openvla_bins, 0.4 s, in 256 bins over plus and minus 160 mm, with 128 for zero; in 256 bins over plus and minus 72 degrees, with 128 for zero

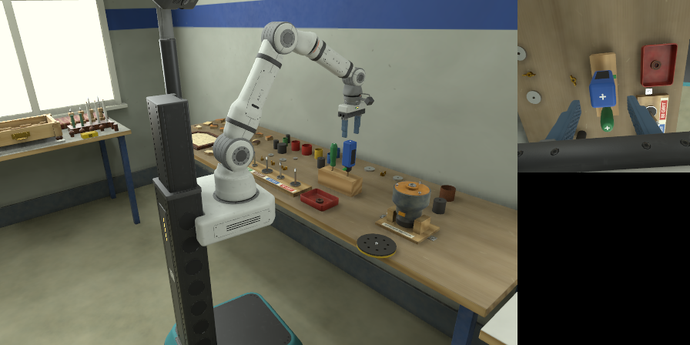R 374 -162 1532, 4 92 39, -79 27 -55, 62. Base. Camera 1484, -4 -92 -39

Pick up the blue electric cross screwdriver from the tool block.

132 185 152 128 128 128 144 128 128 128
